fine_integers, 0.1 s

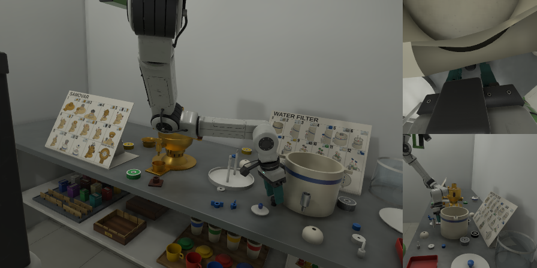R 664 -282 37, 24 -24 -94, -70 -71 0, 43. Base. Camera -165 -381 469, 86 42 -28, 46 -88 9
66399,-28178,3738,27447,-11276,4845,4271,0,0,0

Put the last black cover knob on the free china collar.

66411,-28177,3203,27438,-11275,4876,4271,-3,-11,1
